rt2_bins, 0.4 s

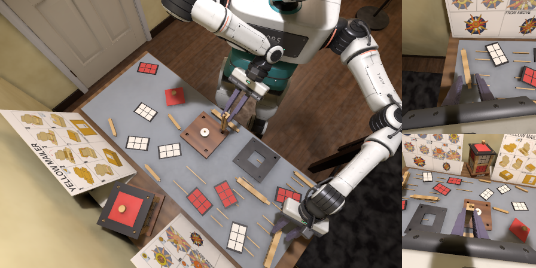R 381 -70 185, 62 -28 -74, -40 -91 1, 19. L 707 233 77, 45 -7 -89, -20 -98 -2, 39. Base. Camera 717 -52 894, -32 -12 -94, -31 95 -1

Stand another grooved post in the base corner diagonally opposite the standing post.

0 129 131 122 125 121 128 234 132 133 124 124 128 135 176 128 128 128
